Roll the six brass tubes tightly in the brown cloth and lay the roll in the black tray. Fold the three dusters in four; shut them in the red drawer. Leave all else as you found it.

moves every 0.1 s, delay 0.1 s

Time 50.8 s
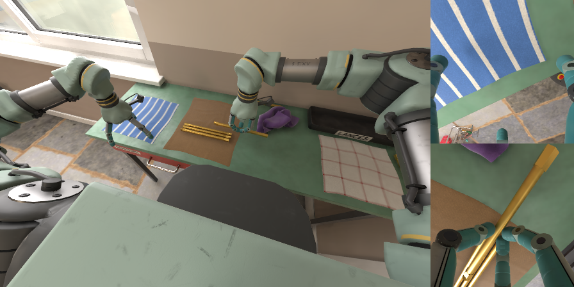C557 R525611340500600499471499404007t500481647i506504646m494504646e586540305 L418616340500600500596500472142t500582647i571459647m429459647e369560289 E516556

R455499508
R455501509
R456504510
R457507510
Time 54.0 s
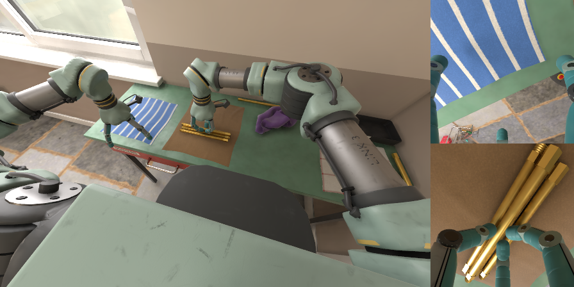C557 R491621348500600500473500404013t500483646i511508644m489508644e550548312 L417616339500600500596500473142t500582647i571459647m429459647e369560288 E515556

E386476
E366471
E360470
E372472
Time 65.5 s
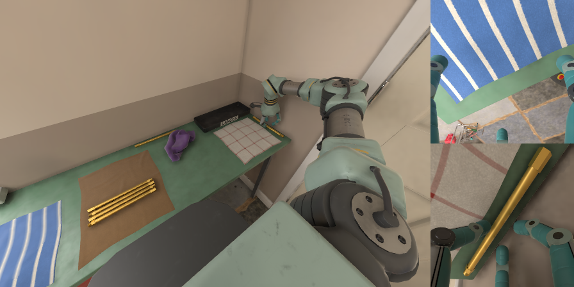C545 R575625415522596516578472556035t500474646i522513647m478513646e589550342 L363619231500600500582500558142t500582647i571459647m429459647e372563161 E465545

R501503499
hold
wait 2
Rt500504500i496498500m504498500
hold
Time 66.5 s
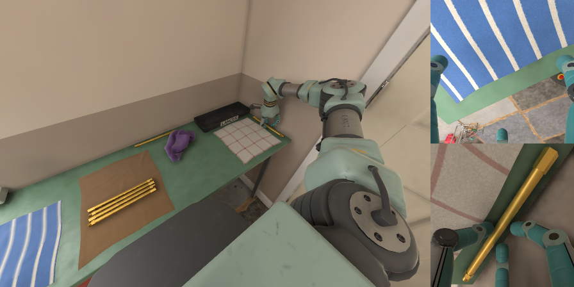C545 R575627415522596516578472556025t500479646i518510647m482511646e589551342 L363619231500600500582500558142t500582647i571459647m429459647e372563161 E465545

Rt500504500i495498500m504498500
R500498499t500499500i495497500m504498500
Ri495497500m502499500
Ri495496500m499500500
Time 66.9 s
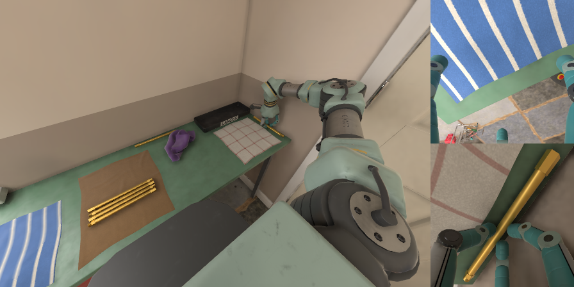C545 R575626415522596516578472556017t500482647i513508647m486508647e589551342 L363619231500600500582500558142t500582647i571459647m429459647e372563161 E465545

Ri495496499
Ri494496499
Ri494496499
Rt500504498i494495496m506496497
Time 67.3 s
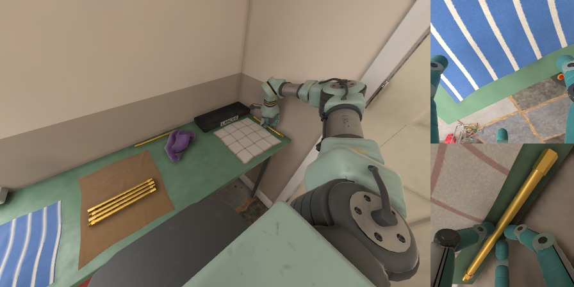C545 R575626415522596516578472556015t500480646i509506648m486508647e589551342 L363619231500600500582500558142t500582647i571459647m429459647e372563161 E465545

Rt500506498i493494495m508495496
Rm508496496
Rm505498498
hold
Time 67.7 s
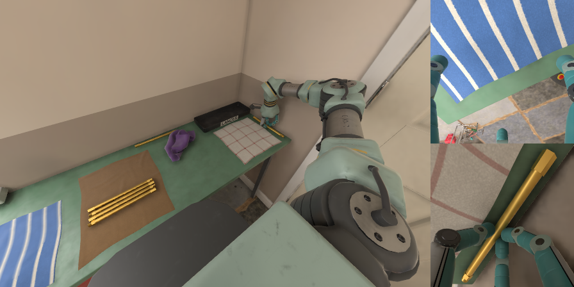C545 R575626415522596516578472556008t500481646i504505646m491506644e589551342 L363619231500600500582500558142t500582647i571459647m429459647e372563161 E465545

hold
R500498499
R499496499
R499494498
R498492498
R498492497
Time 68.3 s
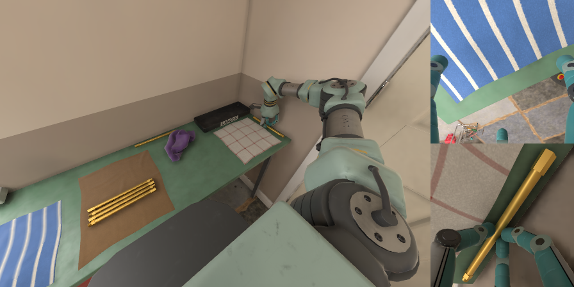C545 R575626415522596516578472556008t500481646i505505646m491506644e589550342 L363619231500600500582500558142t500582647i571459647m429459647e372563161 E465545

R498493498
R499495498
hold
hold
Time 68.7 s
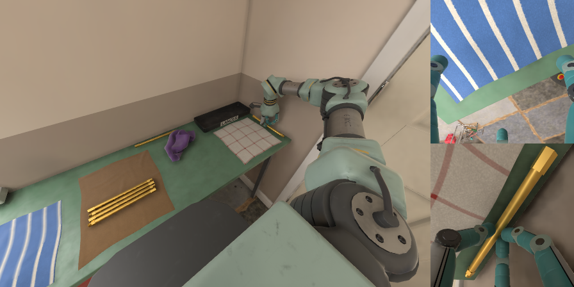C545 R575624414522596516578472556007t500481646i505505646m492505644e589550342 L363619231500600500582500558142t500582647i571459647m429459647e372563161 E465545

hold
R499496498
R498494498
R497492497
R496491496
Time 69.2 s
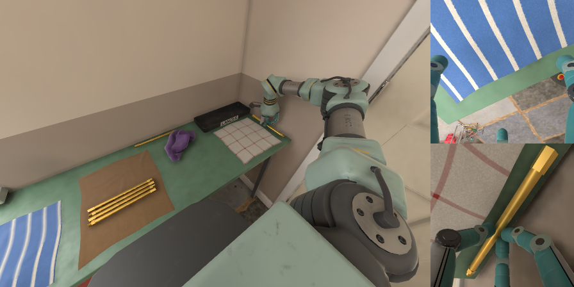C545 R574623414522596516578472556007t500482646i505504646m492505644e589549342 L363619231500600500582500558142t500582647i571459647m429459647e372563161 E465545

R494491494
R493491493
R492493493t500506498i493495496m504497498
R492494492i492494495m505497498
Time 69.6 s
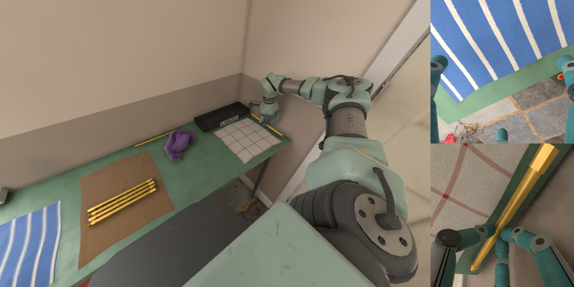C545 R572621413522596517578472556007t500482646i505504646m492505644e590548341 L363619231500600500582500558142t500582647i571459647m429459647e372563161 E465545

R493495493t500507497i491493494m506496497
R494496495t500508497i489492493m508496496
R496497496t500509496i488492492m509495495
Rt500510496i487491491m509495494
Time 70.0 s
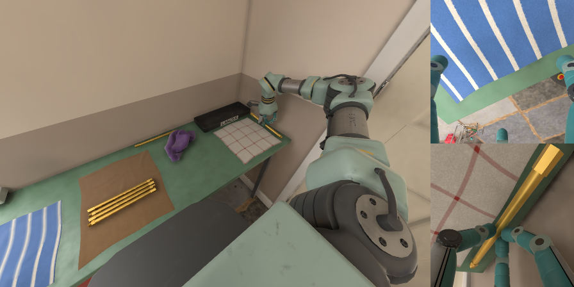C545 R570620411522596517578472556005t500483646i505505646m493504644e591548341 L363619231500600500582500558142t500582647i571459647m429459647e372563161 E465545

Rt500510496i486490490m510494494
R500498499t500511495i485489488m511493493
Rt500511495i483488487m512493492
Rt500512494i482488486m513492491
R500499499499500501500t500514493m514491490
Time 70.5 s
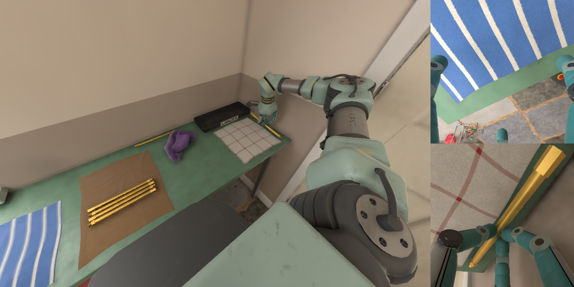C545 R570620411522596516578472556004t500484646i505505646m493504644e591548341 L363619231500600500582500558142t500582647i571459647m429459647e372563161 E465545

R499499498498500502500i481487485m515491490
R498501497497500505500t500515493i480486484m516490489
R497502497495500507500
R496504496494500509500t500516492i478485482m517489487
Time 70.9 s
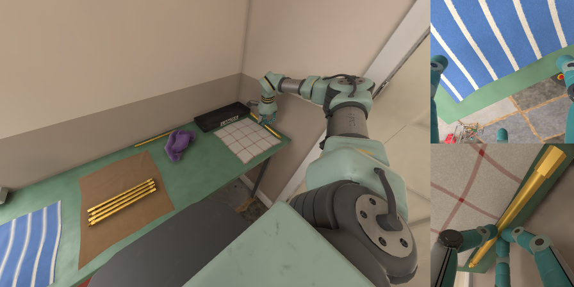C545 R569620410520597514579476557004t500485645i505505647m494505644e590548341 L363619231500600500582500558142t500582647i571459647m429459647e372563161 E465545

R496504497493500510500
R496505497493500511500
R497507497493500511500
R498508498494500510500i477484481m517488487
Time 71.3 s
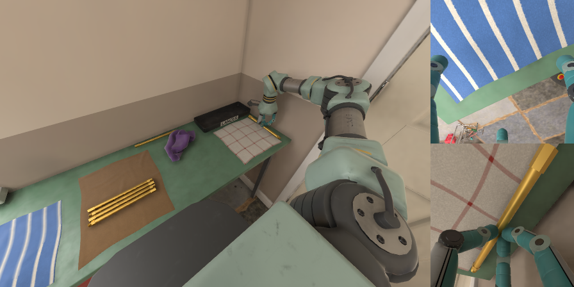C545 R568622409509599506581489558003t500486645i505505647m495505644e589549342 L363619231500600500582500558142t500582647i571459647m429459647e372563161 E465545

R499507498495500508500
R500505499496500506500t500513493i479486483m515489489
Rt500509495i484489487m510492493
Rt500509496i486491489m509495494
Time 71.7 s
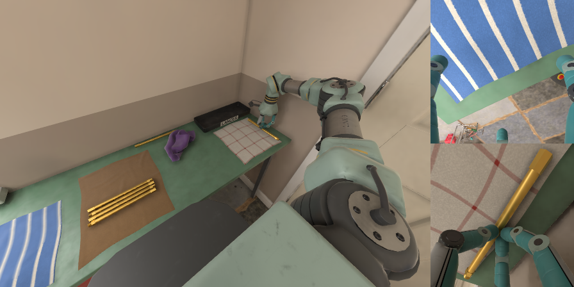C545 R567625409501600501581499559001t500486645i504504646m495501643e588551343 L363619231500600500582500558142t500582647i571459647m429459647e372563161 E465545

Rt500510495i485490488m510496494
Ri483489488m511496494
Rt500511494i483489487m512495493
hold
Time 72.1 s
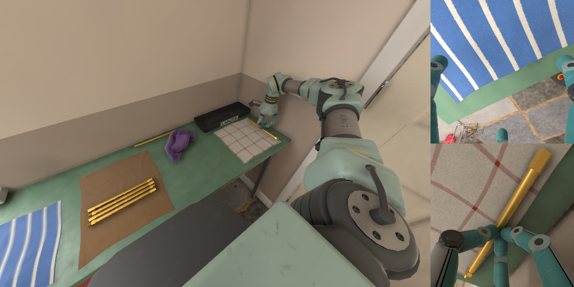C545 R567625409500600500581500559001t500486645i505504646m495501643e588551343 L363619231500600500582500558142t500582647i571459647m429459647e372563161 E465545

Rt500506496i490493491m506499496
Rt500496500i506502498m493506502
Rt500489501i516508500m484511504
Rt500488502i517509501m484511504
R500499499m487508503
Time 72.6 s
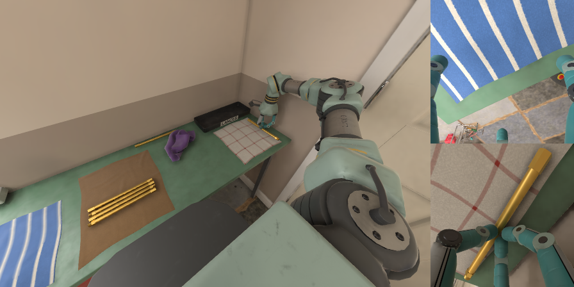C545 R567625409500600500581500559010t500482645i509505645m490505643e588551343 L363619231500600500582500558142t500582647i571459647m429459647e372563161 E465545

hold
Rm498502501
hold
Rt500501500
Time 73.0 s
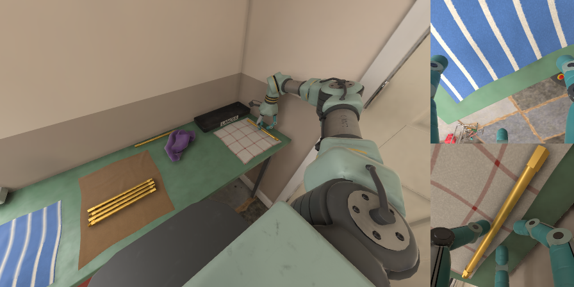C545 R567625409500600500581500559035t500474646i522513646m478513646e588551343 L363619231500600500582500558142t500582647i571459647m429459647e372563161 E465545

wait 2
R500499498
R499500497
R499502496500499500500
R499503495
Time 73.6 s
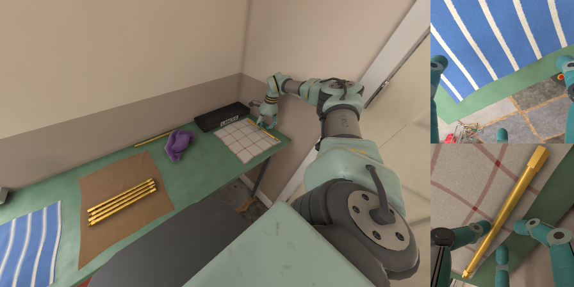C545 R567625409500600500581500559035t500475646i522513646m478513647e588551343 L363619231500600500582500558142t500582647i571459647m429459647e372563161 E465545

R499504496
R500503497
hold
R500500499
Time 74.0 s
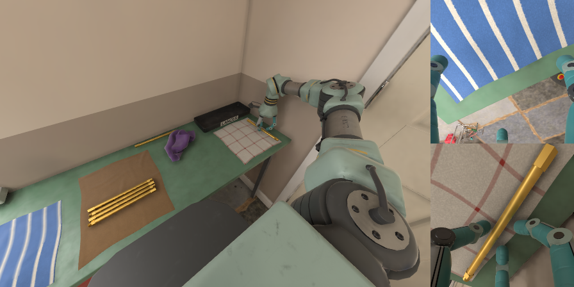C545 R566627408500600500581500559035t500475646i522513646m478513647e588552342 L363619231500600500582500558142t500582647i571459647m429459647e372563161 E465545

hold
hold
Rt500505500i496498500m505497500
hold
Ri496498500m505497500
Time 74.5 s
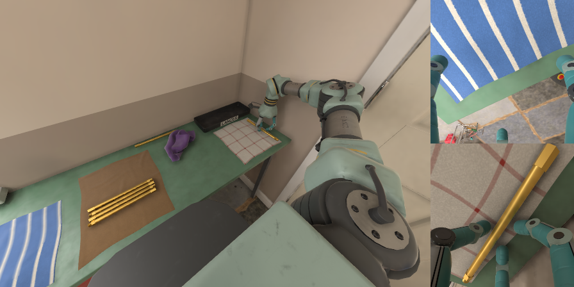C545 R566627408500600500581500559034t500475646i522513646m478513647e588552343 L363619231500600500582500558142t500582647i571459647m429459647e372563161 E465545

Rt500505500i496498500m505497500
Rt500505500i496498500m505497500
Rt500502500i496497500m505497499
Rt500499500i496497500m506496499
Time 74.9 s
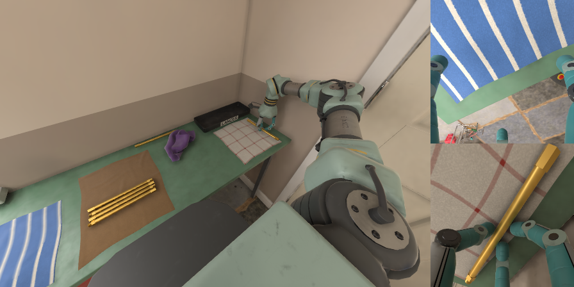C545 R566627408500600500581500559023t500481647i517510647m484510647e588552343 L363619231500600500582500558142t500582647i571459647m429459647e372563161 E465545

Ri496497500m506496499
Ri495497500
Ri495497499m505496499
Ri495497499m505496499
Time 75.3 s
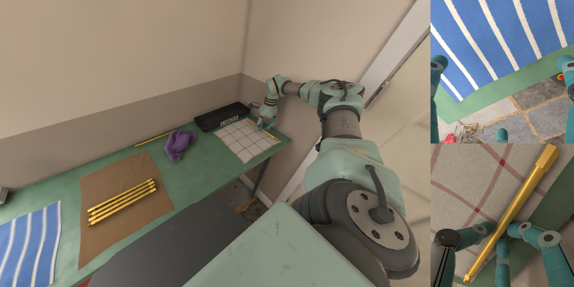C545 R566627408500600500581500559017t500479647i513508647m489508647e588552343 L363619231500600500582500558142t500582647i571459647m429459647e372563161 E465545

Ri495496499
Rm505496499
Ri496497500m505496499
Ri495497500
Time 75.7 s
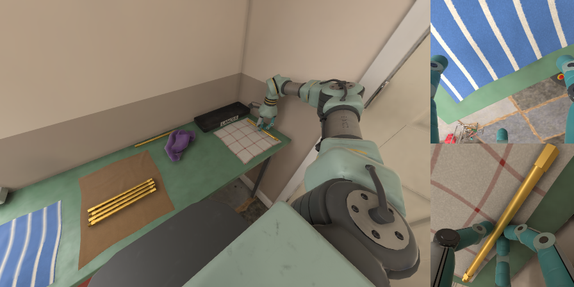C545 R566627408500600500581500559012t500478648i509506647m492506647e588552343 L363619231500600500582500558142t500582647i571459647m429459647e372563161 E465545

Ri495496499
Rt500509497i492495495m508494495
Rt500510496i492494494m509493494
hold
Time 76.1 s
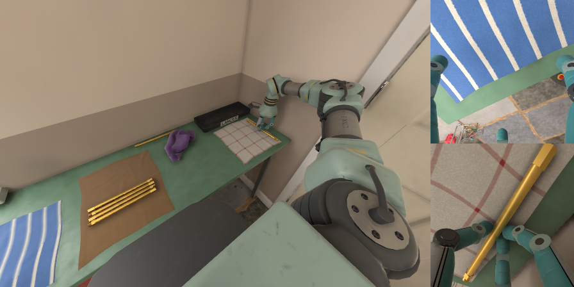C545 R566627408500600500581500559010t500477648i507505648m494505648e588552343 L363619231500600500582500558142t500582647i571459647m429459647e372563161 E465545

hold
hold
R500497499
R500494499
R500489499
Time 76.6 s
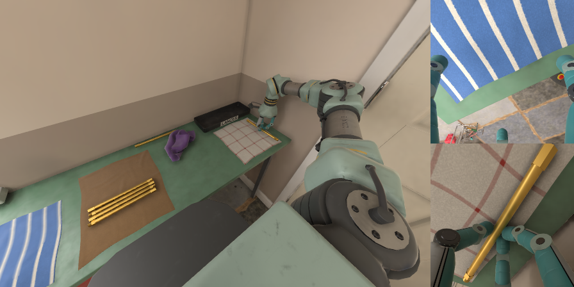C545 R566627408500600500581500559008t500478647i506504647m494505647e588552343 L363619231500600500582500558142t500582647i571459647m429459647e372563161 E465545

R500485498i493496496
R499483498t500507498
R499481498
R499483499
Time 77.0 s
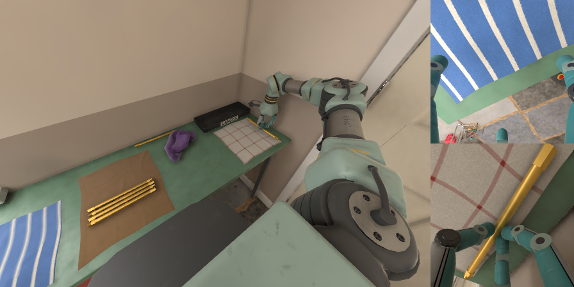C545 R566624407500600500581500559006t500481646i507504647m495504647e589550342 L363619231500600500582500558142t500582647i571459647m429459647e372563161 E465545

R500486499
hold
hold
R500497498
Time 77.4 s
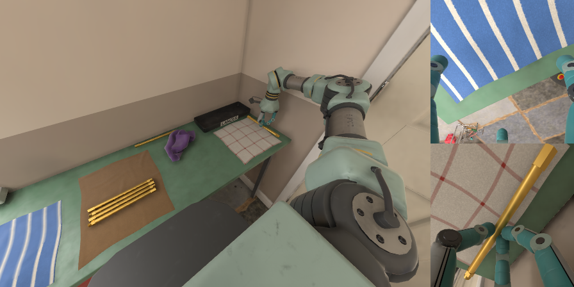C545 R566620407500600500581500559006t500481647i507504647m495504647e589549342 L363619231500600500582500558142t500582647i571459647m429459647e372563161 E465545

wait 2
R500498499
R497496497500501500500
R491492493500503500500
R481488485500506500500
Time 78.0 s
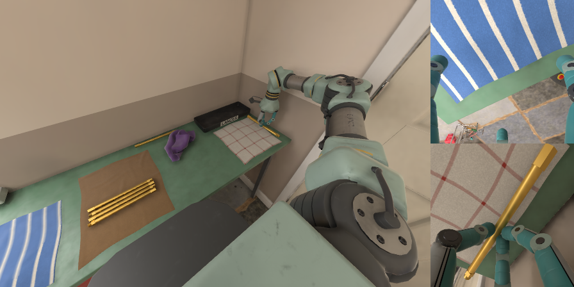C545 R566619407500600500581500559006t500481647i507504647m495504647e590549342 L363619231500600500582500558142t500582647i571459647m429459647e372563161 E465545

R471485478500510500500
R463485471500513500500
R458486468500515500500e503492497
R456489466500515500500
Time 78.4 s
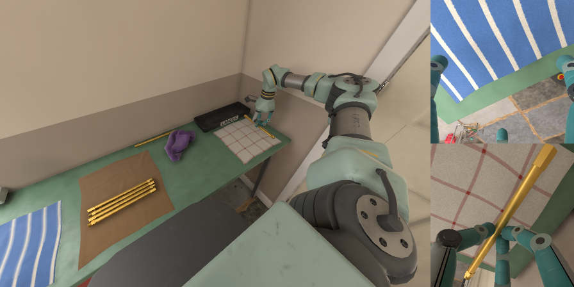C545 R557615401500600500586500550006t500481647i507504647m495504647e592547340 L363619231500600500582500558142t500582647i571459647m429459647e372563161 E465545

R456493465500516500500
R456495465500516500500
R456497465500516500500
R455497465500516500500
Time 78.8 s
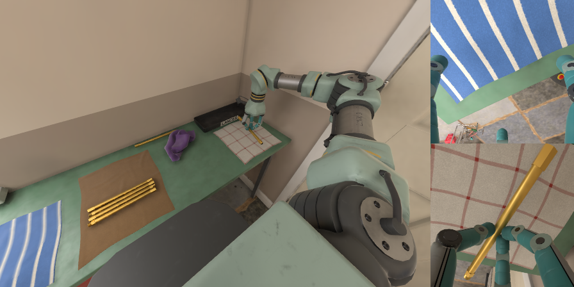C545 R543613390501600500594499535006t500481647i507504647m495504647e592545340 L363619231500600500582500558142t500582647i571459647m429459647e372563161 E465545

R455497465500516501500
R455497465500517501500
R455497465500517501500
R455497465499517500500
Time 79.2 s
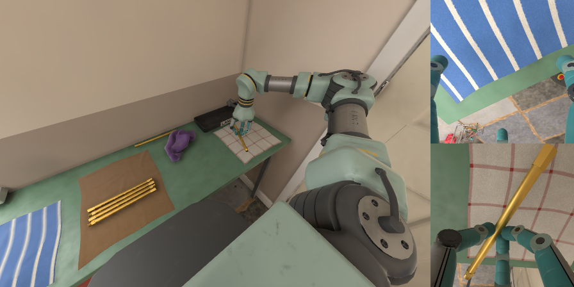C545 R529613379500600501598500518006t500481647i507504647m495504647e589545342 L363619231500600500582500558142t500582647i571459647m429459647e372563161 E465545

R455497465499516500500
R455497465499516500500e471496514
R455497465500516501500e470494513
R456497465500516501500e468495513
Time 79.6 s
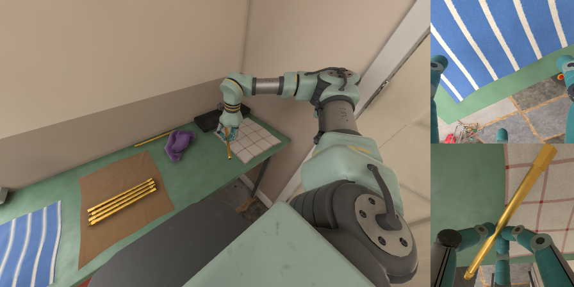C545 R515612369501600500600499500006t500481647i507504647m495504647e582544346 L363619231500600500582500558142t500582647i571459647m429459647e372563161 E465545

R456497465500517501500
R455497466500517500500
R454498467500517500500
R454499468500516500500
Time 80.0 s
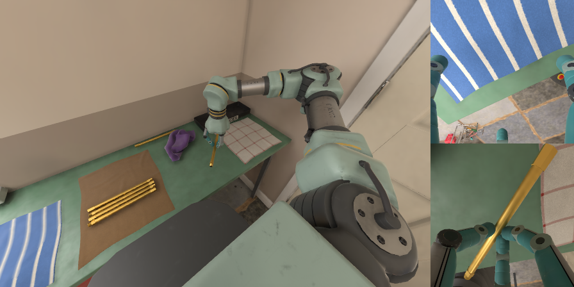C545 R500612358500600500598500482006t500481647i507504647m495504647e571543350 L363618231500600500582500558142t500582647i571459647m429459647e372563161 E465545

R454500468500516501500
R454500468500516501500
R453500469500516501500
R453500469500516500500
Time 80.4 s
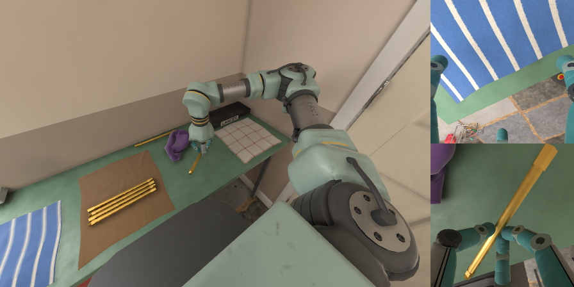C545 R486612348500600500594500465006t500481647i507504647m495504647e557544353 L363618231500600500582500558142t500582647i571459647m429459647e372563161 E465545

R453500469500516500500
R453500469499516500500
R453500469500516501500
R453500470500516501500
